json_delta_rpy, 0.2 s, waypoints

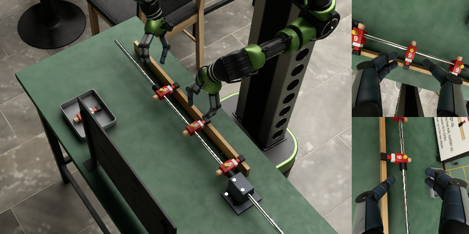R 413 -75 147, 44 60 -67, 82 4 57, 61, tips 0 -40 145, 12 38 147, -12 38 147. L 401 193 160, 33 9 -94, 27 -96 0, 52, tips 0 35 146, 12 -34 147, -12 -34 147. Base. Camera 997 987 1530, -31 -48 -82, -85 53 1

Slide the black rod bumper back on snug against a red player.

{"right": {"position": {"x": -3.4, "y": -7.8, "z": 12.9}, "rotation": {"roll": 0.1, "pitch": -3.3, "yaw": 0.9}, "grip": 0.63, "thumb": {"thumb_x": 0.0, "thumb_y": -8.8, "thumb_z": 0.0}, "index": {"index_x": 0.0, "index_y": 9.0, "index_z": 0.0}, "middle": {"middle_x": 0.0, "middle_y": 9.1, "middle_z": 0.0}}, "left": {"position": {"x": -0.1, "y": 0.0, "z": 0.0}, "grip": 0.42, "thumb": {"thumb_x": 0.0, "thumb_y": 0.3, "thumb_z": 0.0}, "index": {"index_x": 0.0, "index_y": -0.4, "index_z": 0.0}, "middle": {"middle_x": 0.0, "middle_y": -0.4, "middle_z": 0.0}}, "base": {"forward": 0.1, "left": 0.0, "turn_left": 0.0}}
